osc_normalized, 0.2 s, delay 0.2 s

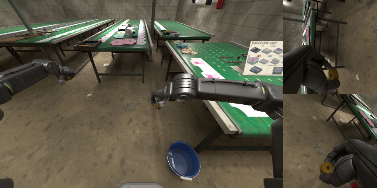R 452 -73 114, 0 0 -100, 87 50 0, 21, tips 13 23 105, 19 56 105, 6 56 106, -9 36 47, -18 35 43. L 701 505 113, 30 51 -81, -86 51 0, 12, tips 13 -21 104, 13 -55 105, 5 -38 53, -9 -36 47, -18 -35 43. Base. Head 0 42. Camera 138 3 475, 74 0 -67, 0 -100 0

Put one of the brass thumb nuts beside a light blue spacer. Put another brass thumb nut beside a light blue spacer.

[0.001, 0.001, 0.000, 0.000, 0.000, 0.000, 0.86, 0.000, 0.000, 0.000, 0.000, 0.000, 0.000, 0.000, 0.000, 0.000, 0.000, 0.000, 0.000, 0.000, 0.000, 0.000, -0.002, -0.001, -0.001, 0.000, 0.000, 0.000, 1.00, 0.000, 0.000, 0.000, 0.000, 0.000, 0.000, 0.000, 0.000, 0.000, 0.000, 0.000, 0.000, 0.000, 0.000, 0.000, -0.093, -0.324, -0.002, 0.000, 0.000]
